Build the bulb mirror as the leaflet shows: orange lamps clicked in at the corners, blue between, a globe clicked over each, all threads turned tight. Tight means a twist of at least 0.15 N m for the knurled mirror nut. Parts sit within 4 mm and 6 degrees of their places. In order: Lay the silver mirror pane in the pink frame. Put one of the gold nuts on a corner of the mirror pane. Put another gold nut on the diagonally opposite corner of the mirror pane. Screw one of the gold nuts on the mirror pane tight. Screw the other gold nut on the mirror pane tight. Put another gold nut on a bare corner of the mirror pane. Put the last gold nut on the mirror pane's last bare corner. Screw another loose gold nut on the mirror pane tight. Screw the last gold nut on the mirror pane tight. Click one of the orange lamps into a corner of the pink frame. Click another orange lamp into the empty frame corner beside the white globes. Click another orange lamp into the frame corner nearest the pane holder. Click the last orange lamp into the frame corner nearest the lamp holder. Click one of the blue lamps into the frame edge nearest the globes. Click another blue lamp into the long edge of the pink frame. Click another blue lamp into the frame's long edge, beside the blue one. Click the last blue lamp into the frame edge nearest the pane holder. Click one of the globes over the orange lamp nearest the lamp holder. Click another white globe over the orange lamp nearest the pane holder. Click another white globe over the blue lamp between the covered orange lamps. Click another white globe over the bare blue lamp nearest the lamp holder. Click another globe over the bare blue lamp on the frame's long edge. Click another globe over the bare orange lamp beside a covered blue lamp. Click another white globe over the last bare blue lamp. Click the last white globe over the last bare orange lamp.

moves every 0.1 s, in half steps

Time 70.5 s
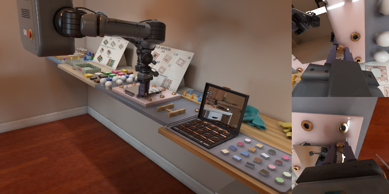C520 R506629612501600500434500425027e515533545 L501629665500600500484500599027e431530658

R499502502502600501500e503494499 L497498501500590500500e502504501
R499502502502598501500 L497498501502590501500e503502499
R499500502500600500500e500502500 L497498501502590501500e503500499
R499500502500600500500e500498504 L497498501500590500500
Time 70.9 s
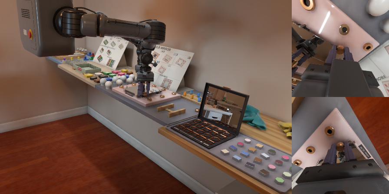C520 R506629612500600500400500492027e515533545 L500629665500600500551500586027e431531658

R499500502500600500500 L499500502500590500500e502498501
R499502502500600500500e500498500 L498500503500590500500e502504501
R500502500501600498500 L499500502500590500500
R500502500501600498500e500510496 L499500502502592501500
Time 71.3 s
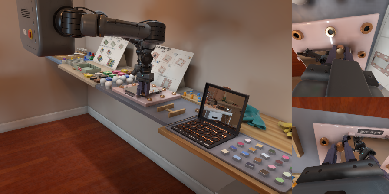C520 R506629612501600500424501564027e515533545 L500629665500600500594500533027e431530658

R500500500500592500510 L498500503502584501510
R500500500500552500508 L498498503500548500508
R500500500500506500500 L498498503500504500500
R500500500500456500500 L499498502502458501500
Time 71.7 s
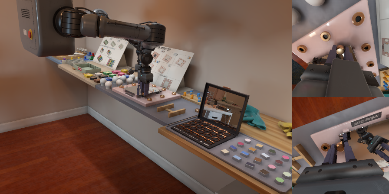C520 R506629612500600500442501582032e515535545 L500629665500600500600500510033e431527658

R500500500500418500500e501484503 L501498503502424501500
R500500500500402500500 L500502500500410500500
R502500501500400500500e500476507 L500502500500408500500
R499500502500400500500 L500500500500410500500
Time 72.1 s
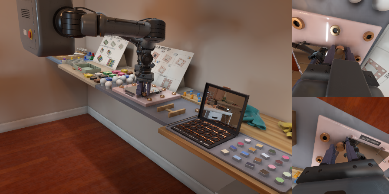C520 R506629612501600500402501521035e515531546 L500629666500600500571500571035e431531657

R500498500500400500500 L500498500500410500500
R500500500500400500500e499476509 L500500500500410500500
R500500500500400500500 L500502500500410500500
R500500500500402500500 L500500500500410500500
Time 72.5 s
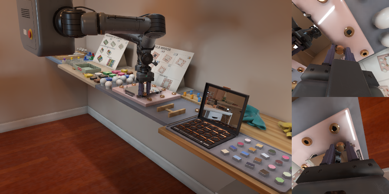C520 R506629612500600501416501446035e515526547 L500629666500600500508500600035e431536657

R500500500498402499500 L500500500500410500500
R500498500498400499500e495474513 L498500499500412500500
R500498500500400500500 L500500500500410500500e499502502
R500500500499400502500 L500500500500410500500
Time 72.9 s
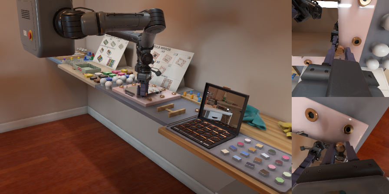C520 R506629612500600500477500403035e514521550 L500629666500600500442500582035e431538657

R502498501500400500500 L503498499500410500500e503496495
R500502500500402500500 L498502499500410500500
R498500499500402500500e497488505 L500498500500410500500e502498501
R500500500500400500500e499496502 L499500502499410502500
